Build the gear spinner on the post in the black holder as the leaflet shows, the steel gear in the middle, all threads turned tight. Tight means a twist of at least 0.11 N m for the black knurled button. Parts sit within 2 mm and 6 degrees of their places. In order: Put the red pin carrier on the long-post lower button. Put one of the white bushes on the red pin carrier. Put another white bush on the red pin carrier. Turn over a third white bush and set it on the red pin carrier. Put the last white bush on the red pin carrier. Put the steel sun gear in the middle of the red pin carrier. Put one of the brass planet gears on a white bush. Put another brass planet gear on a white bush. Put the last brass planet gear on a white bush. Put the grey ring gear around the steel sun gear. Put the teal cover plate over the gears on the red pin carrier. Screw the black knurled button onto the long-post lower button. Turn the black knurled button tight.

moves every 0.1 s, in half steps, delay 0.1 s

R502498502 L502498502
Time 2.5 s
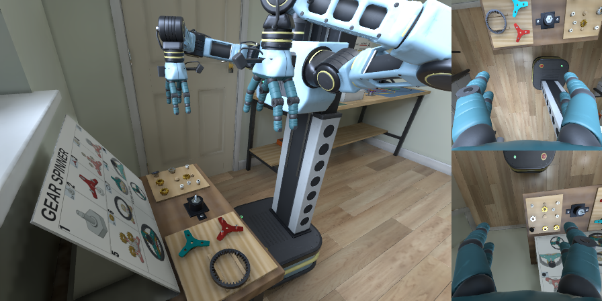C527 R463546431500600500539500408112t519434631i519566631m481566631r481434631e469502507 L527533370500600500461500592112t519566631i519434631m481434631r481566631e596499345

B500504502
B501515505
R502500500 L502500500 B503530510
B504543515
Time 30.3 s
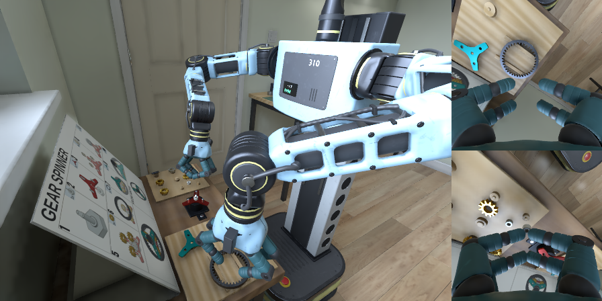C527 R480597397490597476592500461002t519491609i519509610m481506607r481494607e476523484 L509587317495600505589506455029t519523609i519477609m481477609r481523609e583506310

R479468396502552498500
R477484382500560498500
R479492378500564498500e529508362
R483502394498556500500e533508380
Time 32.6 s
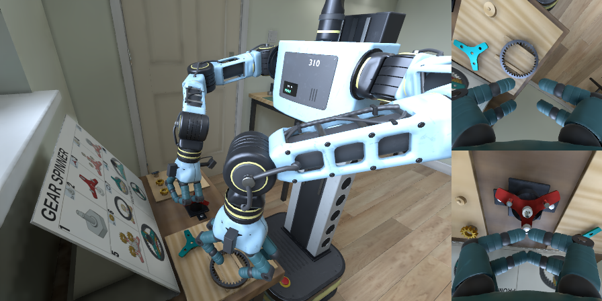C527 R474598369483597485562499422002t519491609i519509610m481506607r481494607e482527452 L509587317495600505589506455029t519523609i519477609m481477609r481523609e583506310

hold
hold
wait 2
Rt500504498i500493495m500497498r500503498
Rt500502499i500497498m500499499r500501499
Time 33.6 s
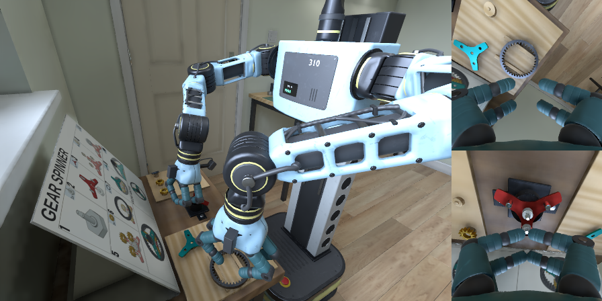C527 R474599369483597485562499422004t519490610i519510610m481508607r481493608e482527452 L509587317495600505589506455029t519523609i519477609m481477609r481523609e583506310

Rm500506501r500494501
Rm500504501
Rr500498501
R502486502
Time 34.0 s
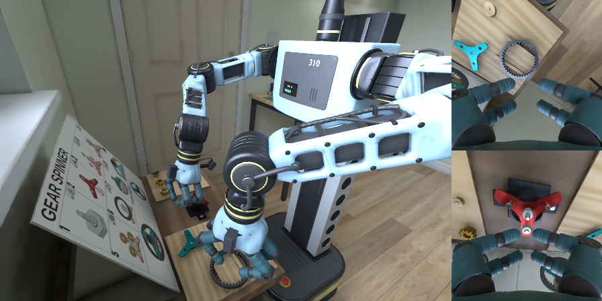C527 R474599369483597485562499422015t519484610i519516610m481514608r481486609e482527452 L509587317495600505589506455029t519523609i519477609m481477609r481523609e583506310

R500472506r500499500
R498464528500494500500r500499500
R493466558500484500500
R487478594500474502500
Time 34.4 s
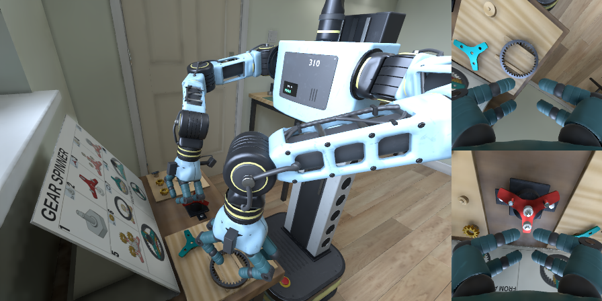C527 R474596370483597485562499422016t519484610i519516610m481515608r481485609e482526453 L509587317495600505589506455029t519523609i519477609m481477609r481523609e583506310

R483492622498466502500e465480626
R482502640498462502500e474486642
R482506646498460500500e486488650
R482508648500460500500e498486648
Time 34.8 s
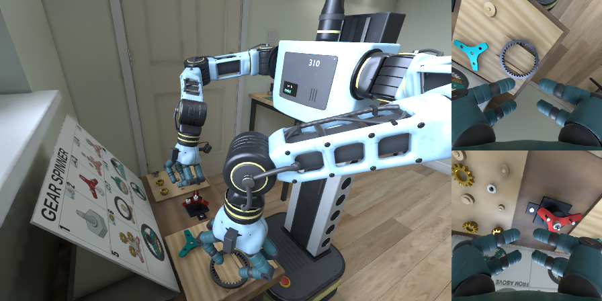C527 R471594385484597481574499432016t519484610i519516610m481515608r481485609e476523470 L509587317495600505589506455029t519523609i519477609m481477609r481523609e583506310

R482510650500458502500
R484512646500460502500
R486516640500462502500
R489524612500470500500
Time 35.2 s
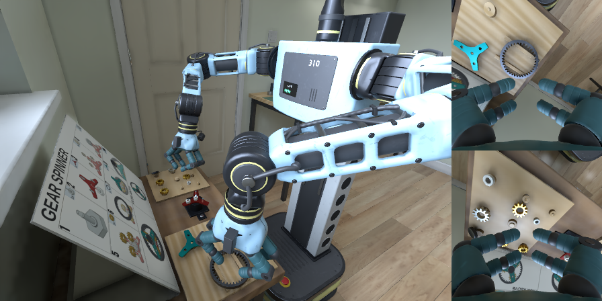C527 R468595407487597478586500450016t519484610i519516610m481515609r481484609e477521494 L509587317495600505589506455029t519523609i519477609m481477609r481523609e583506310

R493534576500478500500
R496532542
hold
hold
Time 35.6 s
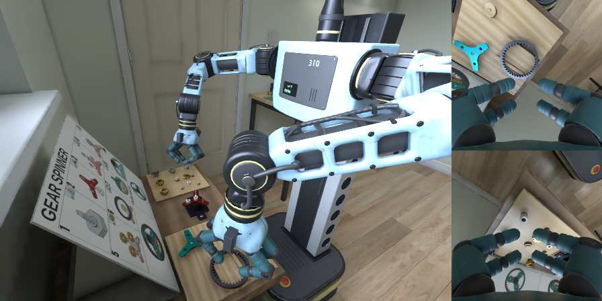C527 R467599421490596475593500462016t519484610i519516610m481515609r481484609e481521507 L509587317495600505589506455029t519523609i519477609m481477609r481523609e583506310

hold
hold
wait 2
R502506502
R500512502
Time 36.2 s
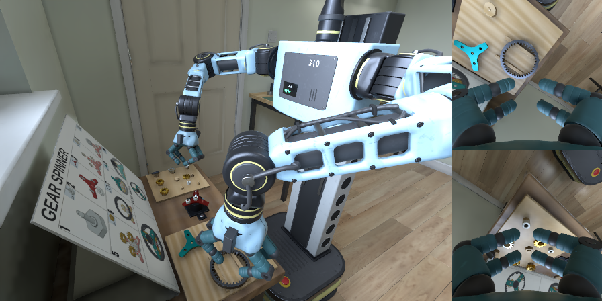C527 R467601422490597476593500463016t519484610i519516610m481515609r481484609e481522507 L509587317495600505589506455029t519523609i519477609m481477609r481523609e583506310

R500518502
R500518502
R502514502
hold
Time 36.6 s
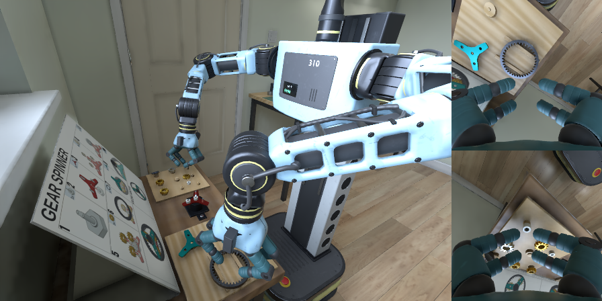C527 R466603423490597476593500463016t519484610i519516610m481515608r481484609e481523507 L509587317495600505589506455029t519523609i519477609m481477609r481523609e583506310

hold
R502500500
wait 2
Rt500506499i500494499m500496500r500505500
hold
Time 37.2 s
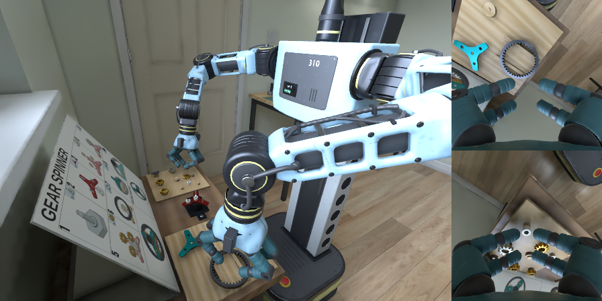C527 R467604422490597476593500463016t519484610i519516610m481515608r481484609e481523507 L509587317495600505589506455029t519523609i519477609m481477609r481523609e583506310

Rt500505500m500496501r500505500
Rt500505500i500495500m500496500r500505500
Rt500505500i500495500m500495500r500505500
Rt500499500i500501500m500495500r500505500
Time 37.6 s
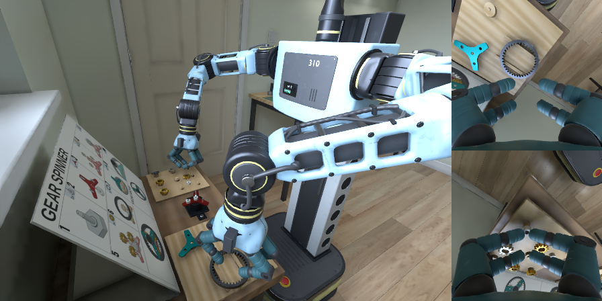C527 R467604422490597476593500463004t519490609i519510609m481510609r481490609e481523507 L509587317495600505589506455029t519523609i519477609m481477609r481523609e583506310

Rm500495500r500504500
Rt500502498i500497498m500499499r500501499
Rt500504498i500495497m500498497r500503497
hold
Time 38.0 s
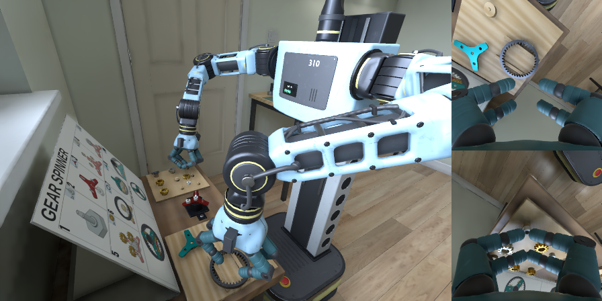C527 R467604422490597476593500463003t519491609i519510609m481507609r481493609e481523507 L509587317495600505589506455029t519523609i519477609m481477609r481523609e583506310

Rt500504498i500494497r500503497
Rm500497498r500503497
Ri500493496m500497497r500504497
Rt500505497m500496497r500504497
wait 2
R500492502
R502480500
R502454498i500492494
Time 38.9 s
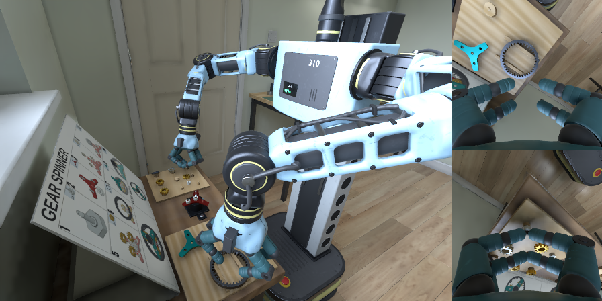C527 R467604423491597476593500463002t519491609i519510609m481506607r481494608e481523507 L509587317495600505589506455029t519523609i519477609m481477609r481523609e583506310

R506434490500496500500
R518434458502484500500
R535450424502468500500e473482434
R547470389500454500500
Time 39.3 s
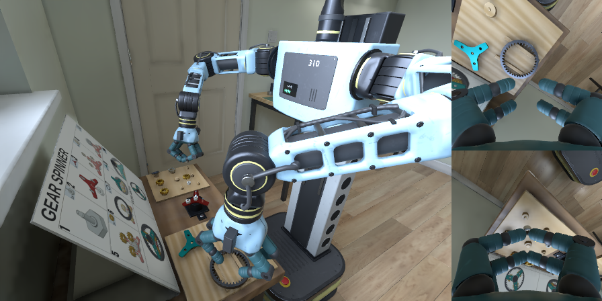C527 R467596421491597476594500465002t519492609i519510610m481506607r481494608e481521507 L509587317495600505589506455029t519523609i519477609m481477609r481523609e583506310

R555484373500448500500
R559492367500444502500
R563496365498444502500
R565498365498444502500
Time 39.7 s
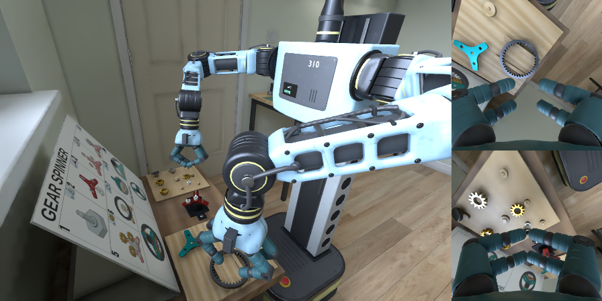C527 R476592401498597475600500493002t519492609i519510610m481506607r481494608e476520486 L509587317495600505589506455029t519523609i519477609m481477609r481523609e583506310

R563498365498442500500e507514362
R563498367498444500500e517512362
R559500373498446500500e525510374
R547508399498458502500
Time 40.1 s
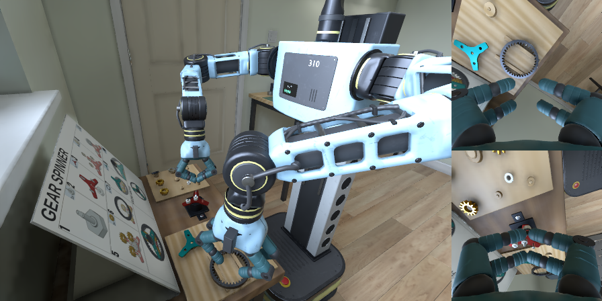C527 R484592382505597476598500519002t519492609i519510610m481506607r481494608e476522470 L509587317495600505589506455029t519523609i519477609m481477609r481523609e583506310

R533518432498470502500
R520518464
R510512486496492500500
R504504496
